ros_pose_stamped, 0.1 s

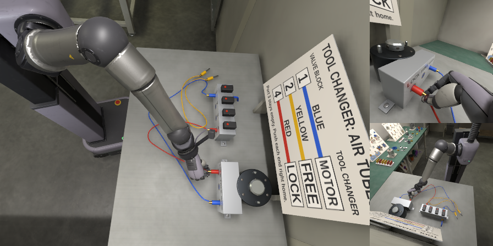R 469 -562 48, 53 -15 -83, -27 -96 0, 0, tips 12 31 105, 14 44 106, 6 38 53, -9 36 47. Base. Camera 341 -598 705, 14 33 -93, 97 -25 5
pose: {position: {x: 0.4692, y: -0.5617, z: 0.0481}, orientation: {x: 0.949, y: -0.129, z: 0.286, w: 0.041}}
gripper: {position: 0.0000}
thumb: {thumb_x: 0.0123, thumb_y: 0.0308, thumb_z: 0.1053}
index: {index_x: 0.0141, index_y: 0.0441, index_z: 0.1058}
middle: {middle_x: 0.0057, middle_y: 0.0376, middle_z: 0.0525}
ring: {ring_x: -0.0088, ring_y: 0.0356, ring_z: 0.0469}
base: {forward: 0.0000, left: 0.0000, turn_left: 0.000}

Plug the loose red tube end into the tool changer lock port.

pose: {position: {x: 0.4675, y: -0.5605, z: 0.0485}, orientation: {x: 0.949, y: -0.129, z: 0.284, w: 0.039}}
thumb: {thumb_x: 0.0149, thumb_y: 0.0517, thumb_z: 0.0964}
index: {index_x: 0.0178, index_y: 0.0239, index_z: 0.0964}
middle: {middle_x: 0.0057, middle_y: 0.0376, middle_z: 0.0535}
ring: {ring_x: -0.0088, ring_y: 0.0361, ring_z: 0.0479}
base: {forward: -0.0002, left: 0.0001, turn_left: 0.000}
